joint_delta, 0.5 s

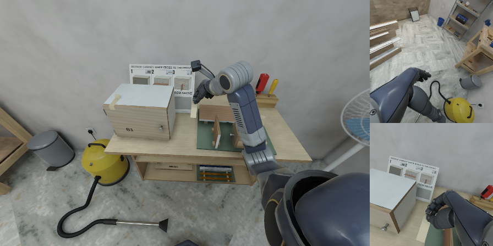R joints 36 57 -30 106 30 -103 53, 558 -242 266, 28 36 -89, 87 -49 8, 0, tips 15 43 124, 24 53 125, 6 54 125, -10 43 56, -22 42 51. L joints 100 82 -51 136 65 -115 153, 328 435 288, 78 5 -62, 37 -84 39, 96, tips 15 12 123, 21 -106 124, 4 -106 125, -13 -107 122, -28 -104 102. Torso joints 581. Base. Head -20 43. Camera 111 -28 598, 69 -25 -68, -34 -94 0

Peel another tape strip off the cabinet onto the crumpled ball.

R630459548442556528373500t502511496i499494498m500495497r500500500l500500500 L500499498501498501500500 B500500500
